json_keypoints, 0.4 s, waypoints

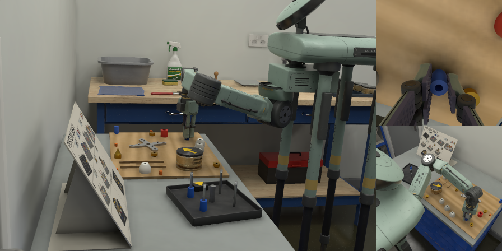R 520 -214 890, -1 0 -100, 37 -93 0, 18. Base. Camera 874 1636 1415, -18 -95 -25, -98 18 5
{"arm": {"points": [521.1, -214.4, 1009.5, 513.3, -196.7, 889.6, 527.2, -231.7, 889.5]}, "base": [0.0, 0.0, 0.000]}

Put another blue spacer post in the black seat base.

{"arm": {"points": [521.3, -210.2, 1073.9, 515.0, -196.3, 953.9, 525.9, -223.9, 953.8]}, "base": [0.2, 0.2, 0.000]}
